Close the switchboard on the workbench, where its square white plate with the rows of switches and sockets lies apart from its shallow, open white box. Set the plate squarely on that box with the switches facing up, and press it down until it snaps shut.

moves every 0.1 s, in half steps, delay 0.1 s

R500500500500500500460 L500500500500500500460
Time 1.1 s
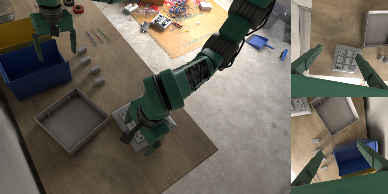C556 R442641384498598481418487444104e499616463 L514647313488599502445492583104e578616380

R513504498501500502460 L507504503498500501460
R533510495499500503460 L514510507497500502460
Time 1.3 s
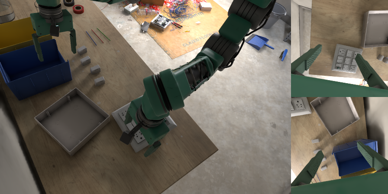C556 R442641384498598481418487444104e499616463 L514647313488599502445492583104e578616380

R560518493499502506500 L527520511495500503500
R581524489498502508460 L536528514494500506460
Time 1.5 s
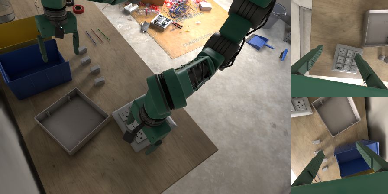C556 R446643383496598481418486444095e501617464 L516648314487599501445493584093e580616382

R595528487499502510460 L540534516493498507460
R599530486499502510460 L541536518492498506460
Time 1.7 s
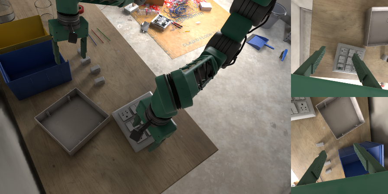C556 R458646381492598481418482445073e508620468 L521653316484599498445493584071e585619389

R598534485501502512460 L538538518490500507460
R598538485501502512460 L537542516491500508460
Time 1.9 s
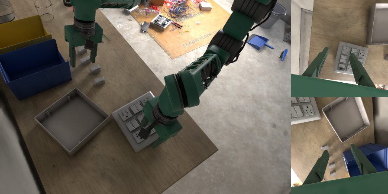C556 R466648380489597481419480446059e511622470 L524655317483598495445495583058e588620392

R596544486499502510460 L537544516491498508460
R593550488499502510460 L534544515490498507460
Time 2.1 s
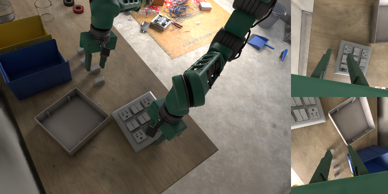C556 R476653379484597481419477446041e515623473 L528660319480598492445496584040e592621398

R589556489499502510463 L533546514490500507465
R586562488499502510500 L532546512492500506500
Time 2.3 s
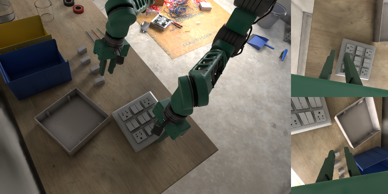C556 R488660377479596482420473447019e519625478 L532666321477597488445498584017e597621407

R576566487498502508500 L527546511493500507500
R567570489498500508500 L524546510493500507500
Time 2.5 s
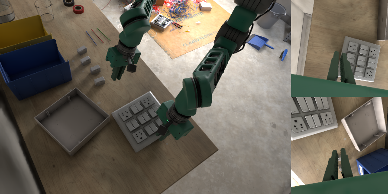C556 R494665376477596482420470447005e520626479 L534669322476596486445498583004e599621409

R552564491500500507500 L520542508494498506500
R537552494 L516532506495498503500
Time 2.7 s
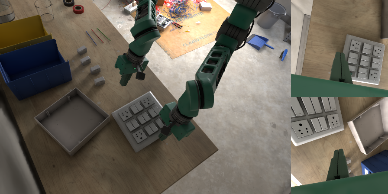C556 R501672375474595482421468448000e521627480 L537674323473595484445499583000e601620414

R521532495 L508518502
R507514500498500501500 L503508501
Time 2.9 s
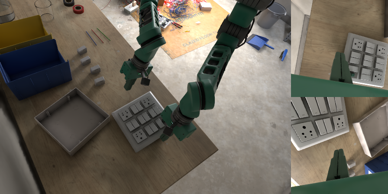C556 R504677375472594482421467448000e521627480 L538677323472594482444500583000e602620417

hold
hold
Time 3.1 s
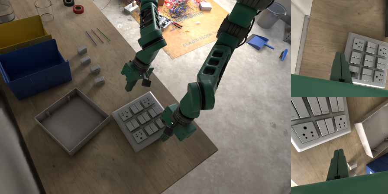C556 R504678375472594481422466448000e521627481 L538677323472594482444500583000e602620418

R502502499 L499502503
R509516499 L503516508
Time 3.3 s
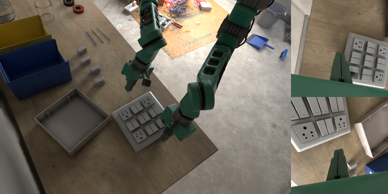C556 R504677375472594481422466448000e521627481 L538678323472594482444500583000e602620417

R514534500 L504534514500502500500
R513550501 L504550514
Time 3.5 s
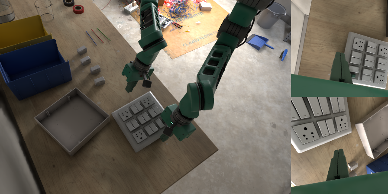C556 R505680375472594481422466448000e521628481 L539680324472594482444500583000e602620418

R507556500 L500554507
R503550498e500500500 L499550503e501512502
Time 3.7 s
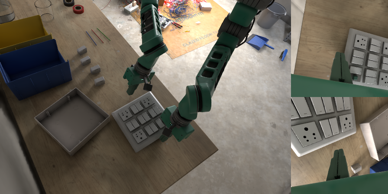C556 R507685375472594482421466448000e521628481 L539685326472594482445500584000e603620419

R502540499e501504497 L498542501
R504526495 L496526505
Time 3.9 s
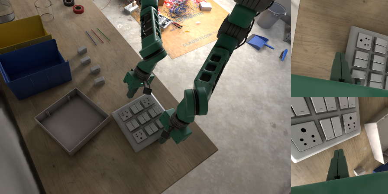C556 R507690375472594482421466448000e521628481 L539690326472594482445500584000e603621419

R508510490 L492510510
R508500487 L492498510
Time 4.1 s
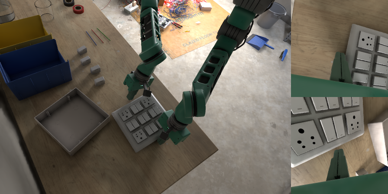C556 R507692374472594482421466448000e522629480 L538692327472594482445500584000e603622419

R507498488 L495498511
R503488493 L496488508
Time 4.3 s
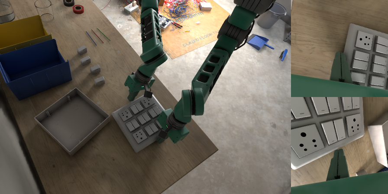C556 R508693373472594482421466448000e522628479 L538692327472594481445500584000e605622419

R502470492 L493474507
R496444491 L490450507501498502500
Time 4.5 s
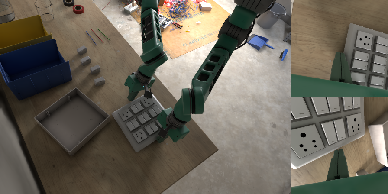C556 R508691374472594483421467448000e522628479 L538690328473594481445501584000e605621419

R489426488497496499500 L488432508499496503500
R471416488496492501500 L475424512501494504500
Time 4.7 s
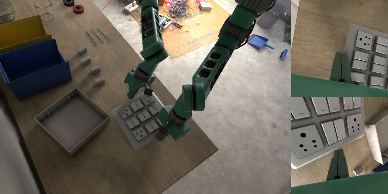C556 R506684373471594482422466447000e522628479 L537683328473594480444501583000e606621420

R448418491493488504500 L456424517499490506500
R422436492492486506500 L435442522498486508500
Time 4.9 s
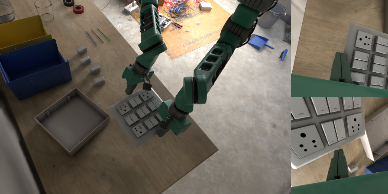C556 R503679373471594481424466446000e521628479 L535678328472594479442502581000e607620419

R409462494492484506500 L423466525497484509500
R401482492492482506500 L415486528497484509500
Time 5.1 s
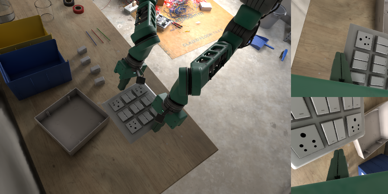C556 R495674373470593477427463443000e521627480 L528673330471593475438502578000e609620417

R398490492490482507500 L414496526497484509500
R398496492490482507500 L412500528497482509500
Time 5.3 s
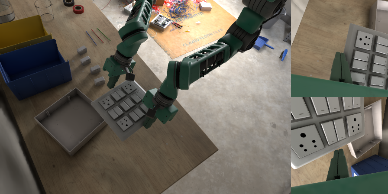C556 R484673373470592474432460439000e520627482 L520672332471591471433502574000e610621413

R399496493492482506500 L410502527494484509500
R398496496493482507500 L407500526496486508500
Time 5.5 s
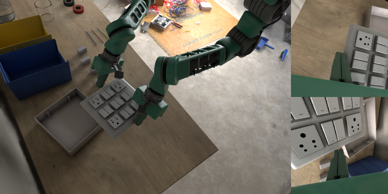C556 R470673373469590468438456435000e519627482 L510672335471590466427502569000e609624405

R401496497492486506500 L406500525498488508500
R408500499495490503500 L406498522498490508500
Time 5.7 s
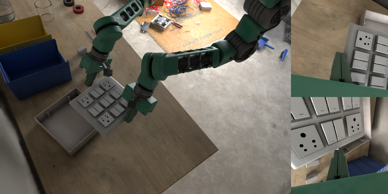C556 R460673373469588465442453433000e517627481 L501673337471589464424501565000e605625400

R416498501497492502500 L412498520499494506500
R435496500 L428496515
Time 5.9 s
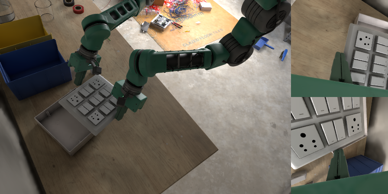C556 R453673373469588464444453432000e516627480 L495673339471588462423501563000e602626398

R452498501497498499500 L442496510
R477498498 L464496507
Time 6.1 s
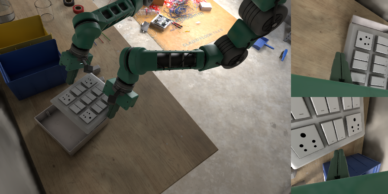C556 R446673374469588463445452432000e515627478 L488673340471588462422501563000e597627395

R493498497
hold
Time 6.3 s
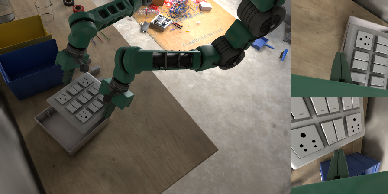C556 R443674374469588463445452432000e514627477 L486674340471588462422501563000e594627394

L492494503
L491494501
R494498480 L479494487
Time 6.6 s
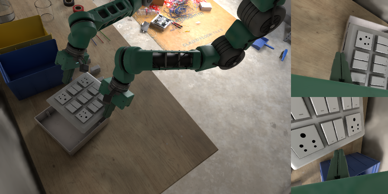C556 R443674374469588463445452432000e513627477 L486674340471588462422501563000e594627394

R480500463 L465496470
R464504447 L450500454499502503500
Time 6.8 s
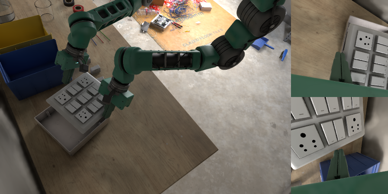C556 R443674374469588463445452432000e513627476 L485674340471588462422501563000e593627394

R460508440497500499500 L444506446
R469524451 L455522458
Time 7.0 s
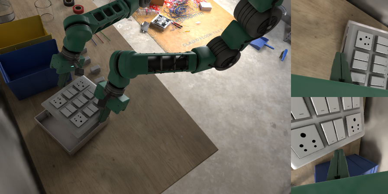C556 R439674369469588463445452432000e510625471 L481675335470588462422501563000e588628392

R482540466498500497500 L469536472
R496542483 L484540491501502502500
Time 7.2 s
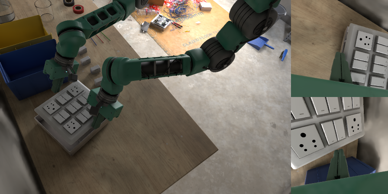C556 R434677364468587463444451433000e506624466 L476677329470588462423501563000e582628390

R503532491 L490530499
R504518492 L492516503
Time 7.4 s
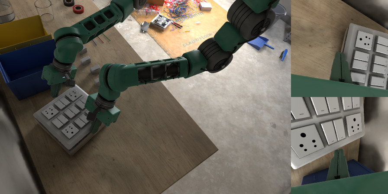C556 R433682362469588463444452433000e505623465 L475682328470588462423501563000e581628389

R506512494 L492510503
hold
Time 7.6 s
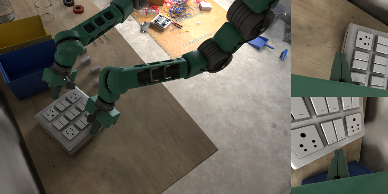C556 R433685362469588463444452433000e505624464 L475685328470588462423501564000e581628389

R507502496 L492500503
R507502496
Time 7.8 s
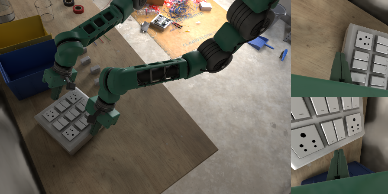C556 R433685362469588463444452433000e505623464 L475685328470588462423501564000e581628389

hold
R507500496
R502496499 L499496498
R495490503 L507490493
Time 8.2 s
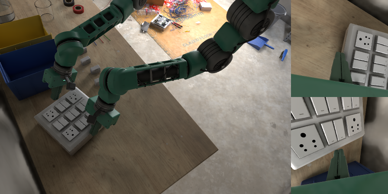C556 R433685362469588463444452433000e505624464 L475685328470588462423501564000e581628389

R493478500 L506480491
R495474496 L499476496
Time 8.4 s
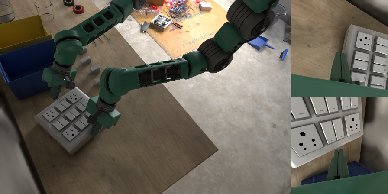C556 R433683362470588462444452433000e505624465 L476683327469587462423501564000e581628389

R505480489501500502500 L488480503
R515490483 L480488509
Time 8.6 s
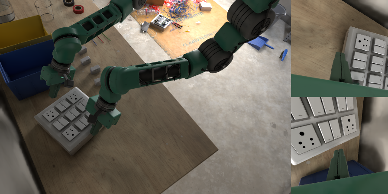C556 R433680361469588463444452433000e504623464 L475681327469587463423500564000e581628389

R517502482 L479500512
R514512486 L482510510
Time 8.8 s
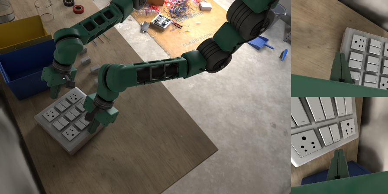C556 R434680360469588463444452433000e504623463 L473680328469588463423500564000e580628389

R510516493 L490516507
R506516498 L499516506
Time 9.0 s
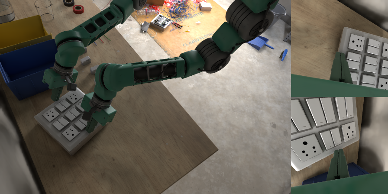C556 R436682358469588463444452433000e505623463 L471682329469588463423500564000e579628388

R502516503 L503514505
R503520505 L504520507
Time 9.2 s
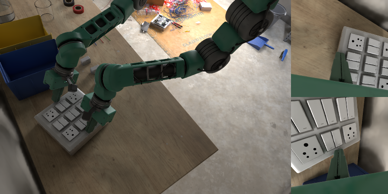C556 R436682358469587462444451433000e505623463 L471682329469587462423500564000e579628388

R506524506 L504524507
R506528506 L506528508
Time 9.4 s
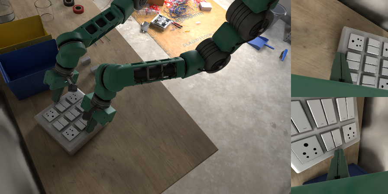C556 R436682358468587462445451433000e505623463 L471682329469587462423500564000e579628389

hold
hold
L506528508504500499500
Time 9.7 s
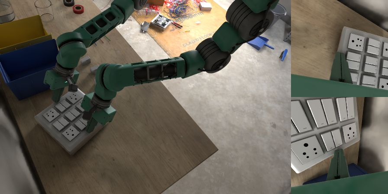C556 R436682358468587462445451433000e505623463 L471682329469587461423501564000e579628389

hold
R506528506
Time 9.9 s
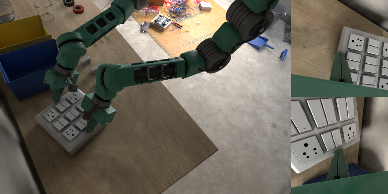C556 R436682358468587462445451433000e505623463 L471682329468587462423500564000e579628389

hold
R506526506 L504526507
R503512505 L503512505
R501494502502500499540 L501494502502500499540
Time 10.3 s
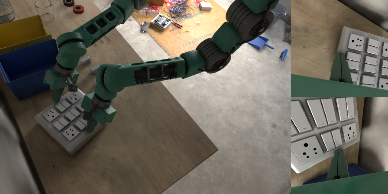C556 R436682358468587462445451433000e505623463 L471682329468587462423500564000e579628389

R501466502502500499540 L501466502502500499540
R500434500500500500540 L500434500500500500540
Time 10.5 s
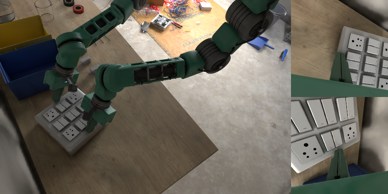C556 R436682358469588463444452433000e505623463 L472682329469587463423500564000e579628388

R503420508498500501540 L508420504500500500540
R512426525500500500540 L521426517500500500540
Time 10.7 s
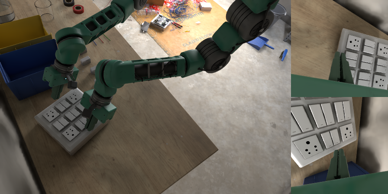C556 R436673358469587463444451433007e505622463 L472673329469587463423500564011e579627389

R521438542502500499540 L536438529500500500540
R524442546500500500540 L541444533500500500540
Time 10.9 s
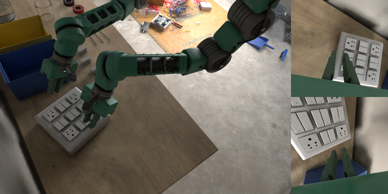C556 R438666362469587463444451433025e507623466 L474666331469587463423500564028e582627390

R522456543500500500540 L539454529500500500537
R518466538500500500532 L534466525
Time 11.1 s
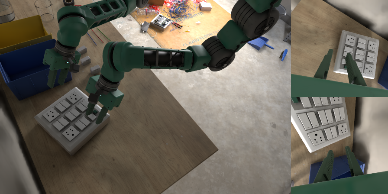C556 R439661365469587462445451433038e508623468 L478662334469587463423500564042e584627391

R510482522 L520482515
hold
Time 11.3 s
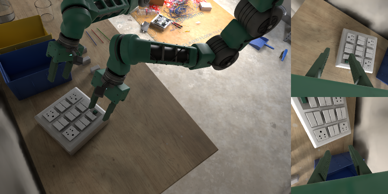C556 R442657370469587462445451433061e510624472 L482657337468587463423500564064e588626392

R500500500
hold
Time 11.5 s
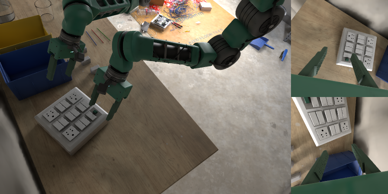C556 R442657371469587462445451433070e510624472 L482657337468587463423500564070e588626392

hold
hold
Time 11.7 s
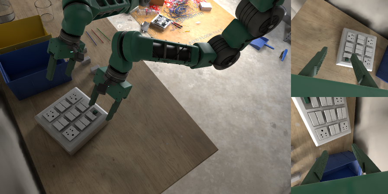C556 R442657371469587462445451433070e510624472 L482657337469587463423500564070e588626392

L500500500
hold
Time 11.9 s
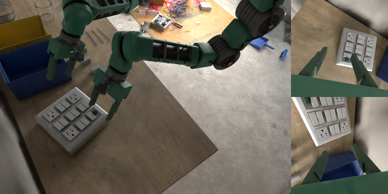C556 R442657371469587462445451433070e510624472 L482657337469587463423500564070e588626392

hold
hold
